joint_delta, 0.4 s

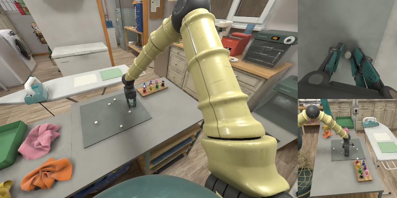R joints 129 12 22 99 -41 -40 41, 768 -137 30, 1 -1 -100, -5 -100 0, 31. Torso joints 569. Base. Camera 129 -32 626, 71 -28 -65, -37 -93 0

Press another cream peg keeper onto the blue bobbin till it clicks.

R500500500500500500500469 B500500500
